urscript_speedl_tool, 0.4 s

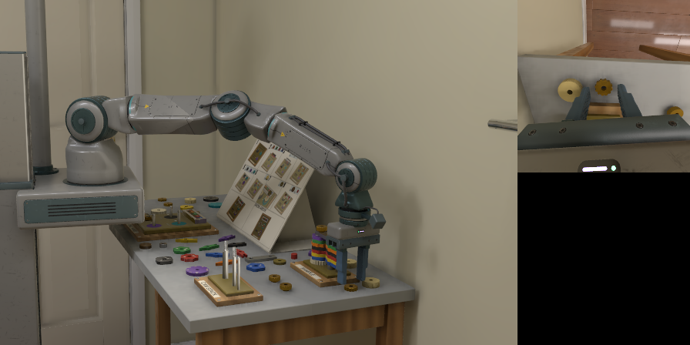R 209 482 1429, -1 100 0, -86 -1 -51, 42. Base. Camera 513, 0 18 98, 100 -1 0

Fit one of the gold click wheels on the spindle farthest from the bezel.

speedl(in_tool([-0.001, 0.000, 0.034, 0.01, -0.02, 0.02]), a=5)
rq_move(158)
set_base([0.000, 0.000, 0.000])
